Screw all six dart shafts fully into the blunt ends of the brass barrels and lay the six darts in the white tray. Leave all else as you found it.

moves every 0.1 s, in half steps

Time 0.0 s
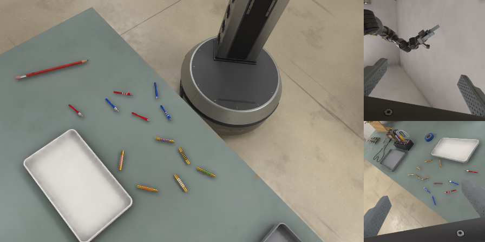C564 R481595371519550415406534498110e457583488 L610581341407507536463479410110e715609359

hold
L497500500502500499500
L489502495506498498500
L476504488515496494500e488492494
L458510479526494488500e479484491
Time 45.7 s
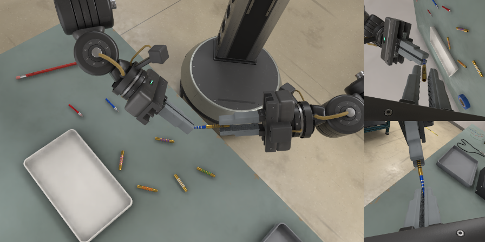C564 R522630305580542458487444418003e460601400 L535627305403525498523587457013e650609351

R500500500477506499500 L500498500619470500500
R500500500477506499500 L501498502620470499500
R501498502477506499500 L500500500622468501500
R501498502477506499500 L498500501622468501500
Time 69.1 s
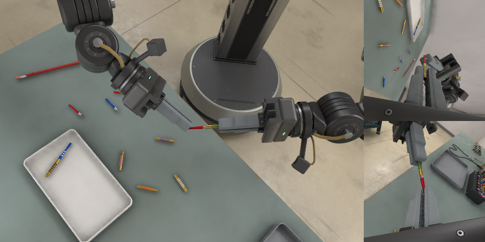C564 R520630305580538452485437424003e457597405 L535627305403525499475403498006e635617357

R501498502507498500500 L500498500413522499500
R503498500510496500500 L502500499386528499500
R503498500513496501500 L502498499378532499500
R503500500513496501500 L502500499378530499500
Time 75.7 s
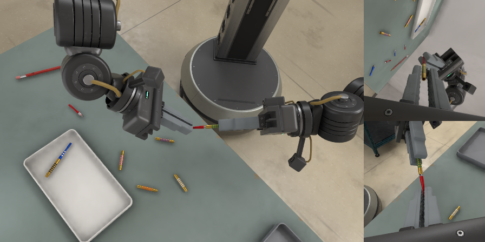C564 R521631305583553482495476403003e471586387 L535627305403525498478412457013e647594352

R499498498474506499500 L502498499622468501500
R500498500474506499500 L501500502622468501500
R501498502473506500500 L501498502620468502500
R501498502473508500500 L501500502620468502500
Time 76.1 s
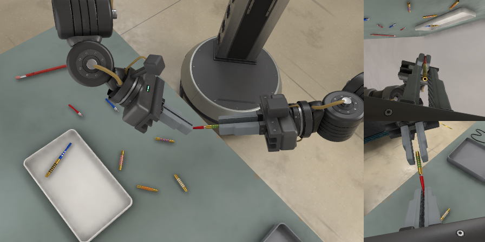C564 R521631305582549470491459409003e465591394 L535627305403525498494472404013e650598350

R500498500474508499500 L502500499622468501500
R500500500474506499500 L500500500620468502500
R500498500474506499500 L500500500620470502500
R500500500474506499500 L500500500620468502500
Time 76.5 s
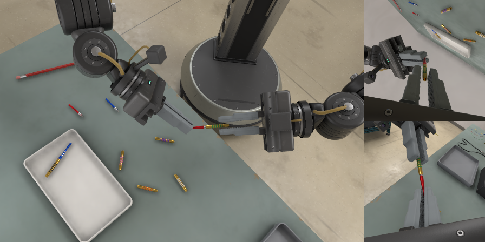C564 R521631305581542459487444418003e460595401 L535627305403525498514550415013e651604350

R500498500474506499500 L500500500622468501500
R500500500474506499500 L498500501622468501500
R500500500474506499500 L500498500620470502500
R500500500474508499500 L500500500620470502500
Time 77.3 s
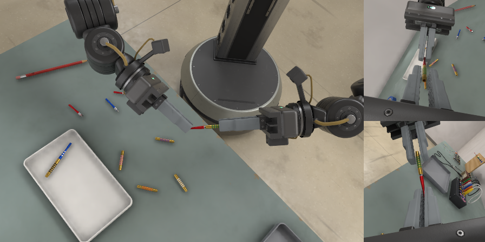C564 R521631305576524440480420443003e455604410 L535627305403525498519577561013e647614352

R500500500476508500500 L500500500620470502500
R500500500474506499500 L500500500620468502500
R501500502474506499500 L502500499622468501500
R500500500474506499500 L500500500619470500500
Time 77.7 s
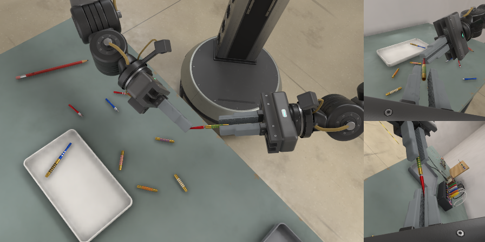C564 R521631305574513434478412458003e454607412 L535627305403525498500509600013e642617354

R500498500480506500500 L498500501597476501500
R500498500488504501500 L500500503554486500500
L501500502517496500500
hold
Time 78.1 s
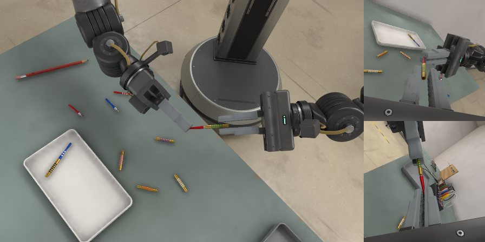C564 R521630304572507431477408467003e454609413 L535627305403525498489465593013e640618355

L500498500498500501487
hold
L500500500500500500500
hold
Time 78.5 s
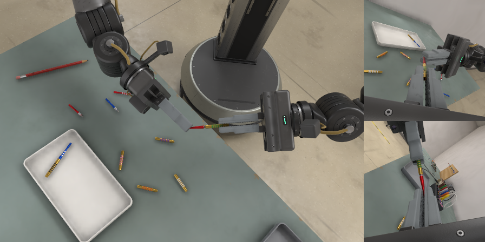C564 R521630304572507431477408467003e454609413 L535627305403525498489465593005e640618355

R500500500504498499500 L500500500476508500500
R500500500514496499500 L500498500433518499500
R500500500522494499500 L502498499396526499500
R503500500526494501500 L503498500380530498500
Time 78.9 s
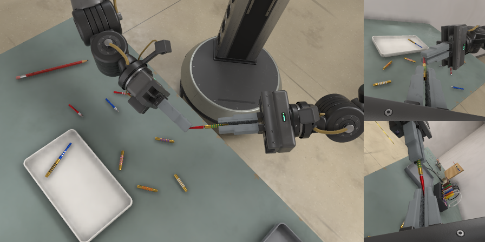C564 R521630304574512433477411460003e454608413 L534627305403525498499502600005e641617354

R503502500526494501500e503476490 L503500500380532498500
R500500500526494501500 L501498502380532498500
R500500500526494501500 L500498500380530498500
R500500500526494501500 L501498502380530498500
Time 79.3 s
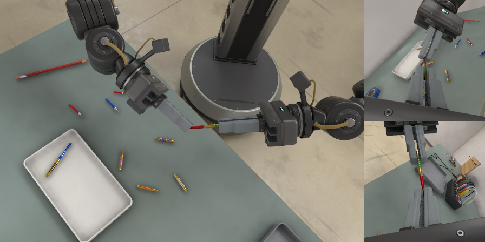C564 R521631305576523440480419444003e455603410 L534627305403525498518573566005e646615352

R502500499526496501500 L501498502378532499500
R502500499524496500500 L501498502380532498500
R500500500524494500500 L501500502380532498500
R500500500524494500500 L501500502380532498500
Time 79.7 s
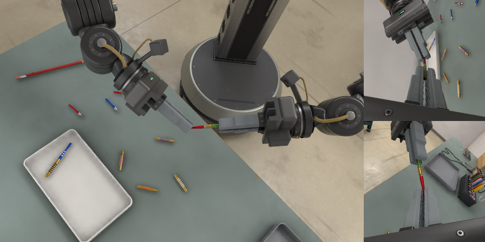C564 R521631305579533448483430430003e457600407 L535627305403525498525596488005e649610351

R500500500526494501500 L500500500380532498500
R502500499526496501500 L502500499380532498500
R502498499527494500500 L503498500380532498500
R502500499524494500500 L501500502380532498500
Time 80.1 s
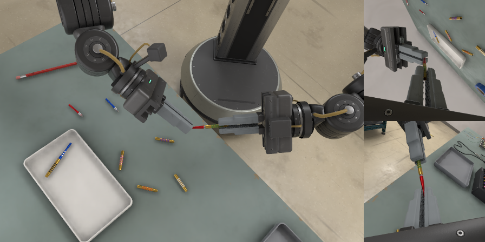C564 R521631305580542458487443419003e460596401 L535627305403525498516555418005e651605350

R500498500524494500500 L501500502380530498500
R500500500524494500500 L500500500380532498500e495466504
R500498500526494501500 L500500500380532498500
R501500502526494501500 L502500499380532498500
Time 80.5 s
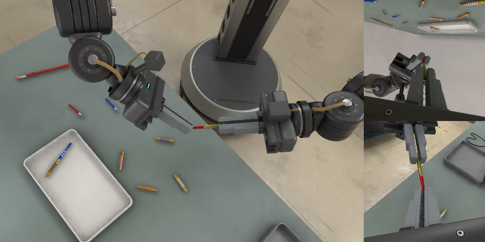C564 R521631305582548469491458410003e464592395 L534627305403525498496479402005e650599350

R501500502526494501500 L502500499378532499500
R503500500526494498500 L503500500380532498500
R500500500526494498500 L502500499380530498500
R500500500524494500500 L500500500380530498500
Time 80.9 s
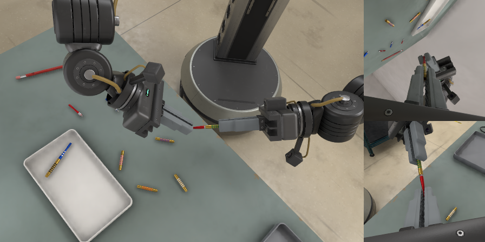C564 R521631305583552481495474403003e471587388 L535627305403525498479416451005e648595351

R500498500526494501500 L502500499378532499500
R501500502526492501500 L502498499380532498500
R501498502520494500500 L502498499404526498500
L502500499447514499500
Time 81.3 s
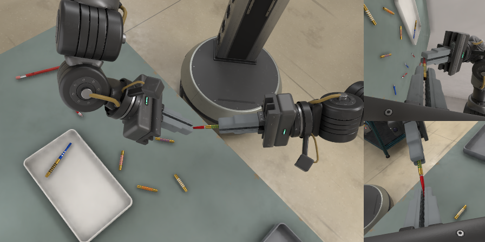C564 R521631305583555494499490400003e479583380 L535627305403525499476407527005e643592353

L500500500
hold
R500500500
hold
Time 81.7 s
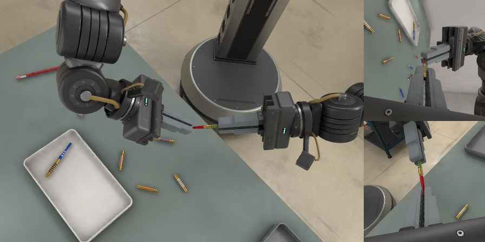C564 R521631305583555494499491400003e480583379 L534627305403525499476409535005e643592353

hold
L501500502500500500510
L501498502500500500508
hold
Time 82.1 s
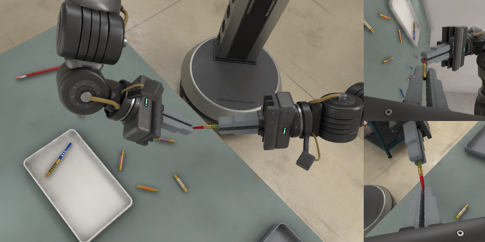C564 R521631305583555495499491400003e480583379 L535627305403525499476409535015e643592353

hold
L500500500507498500500
R501500502490502500500 L500500500544488500500
R501500502483504500500 L500500500587476501500
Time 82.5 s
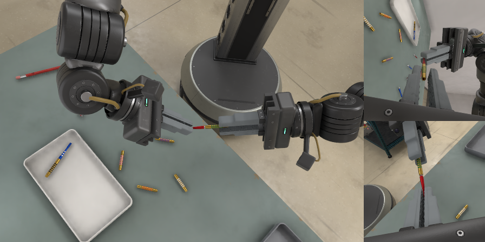C564 R521631305583555494499490401003e479583380 L535627305403525498475407526013e644592353

R498500501476506500500 L501500502616470503500
R500498500474508499500 L500500503620468502500
R500498500474508499500 L501500502620470502500
R500498500474508499500 L500498500622468501500
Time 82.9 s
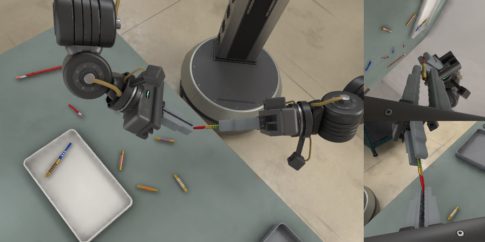C564 R521631305583553481494474404003e470588388 L535627305403525498479417448013e648595351

R500498500473506500500 L500500500622470501500
R500498500474506499500 L500498500620468502500
R500500500474506499500 L500500500620468502500
R500498500474508499500 L502500499620468502500e509520499
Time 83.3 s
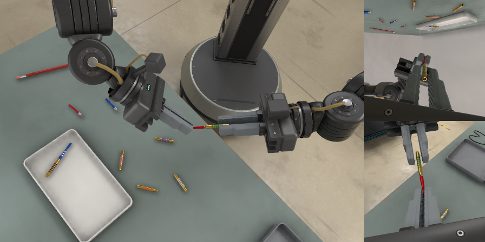C564 R521631305582548469491457410003e464592395 L535627305403525498497482402013e651600350

R500498500474508499500 L501500502620470502500
R500498500474506499500 L501498502620468502500
R500500500474506499500 L500498500622468501500
R500500500474506499500 L500500500622468501500
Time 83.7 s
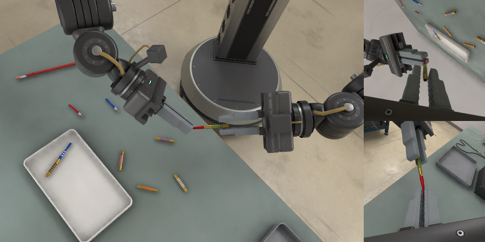C564 R521631305580541457486443419003e459597402 L535627305403525498517558420013e651605350

R500498500474506499500 L500500500622470501500
R498500501474506499500 L500500503620470502500
R500500500474508499500 L500500500620470502500
R500500500473508500500 L500500500620468502500
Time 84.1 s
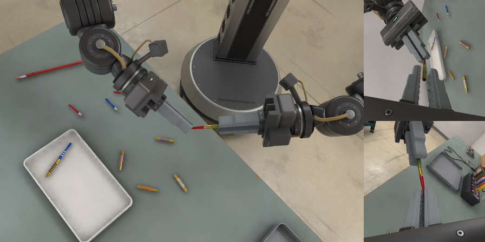C564 R521631305578533447483430431003e456601407 L535627305403525499525597493013e649610351

R501500502474506499500 L500498500619470500500
R501498502474506499500 L500500500622468501500
R500498500474506499500 L500498500620470502500
R500498500476506500500 L501500502619470500500
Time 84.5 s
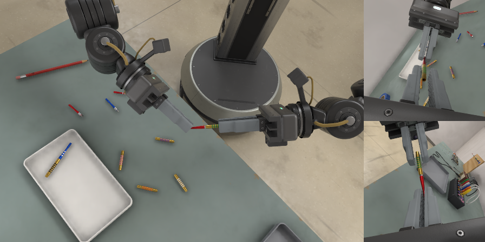C564 R521630305576523439480419445003e455605411 L535627305403525498517571569013e646615352

R500500500476506500500 L500498500622470501500
R501498502474508499500 L501500502622470501500
R500500500474508499500 L500500500620470502500
R500500500474506499500 L500500500613470502500
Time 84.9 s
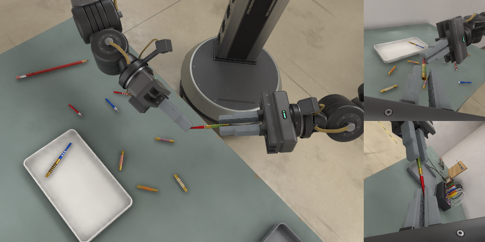C564 R521630305573512433477411460003e454608413 L535627305403525498498498600013e641617354

R500500500483504500500 L500500503576480499500
L501500502534492500500
hold
L500500500500500500487
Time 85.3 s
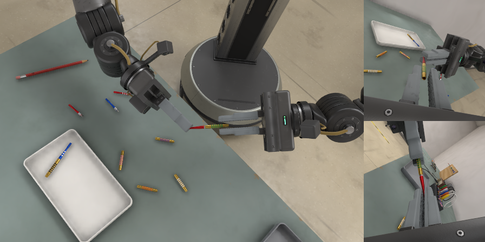C564 R521630305572506431477408467003e454610413 L535627305403525499490465593013e639617355

hold
hold
hold
L501498502491502501500
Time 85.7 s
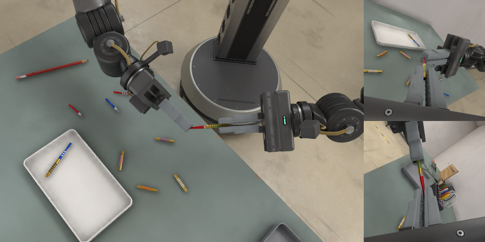C564 R521631305572507431477409467003e454610413 L535627305403525498489465593006e639617355

R502500499510498500500 L500498500454512501500
R502500499520494500500 L500498500413522499500
R502498499524494500500 L500498500384530497500
R503500500524494500500 L501498502380532498500
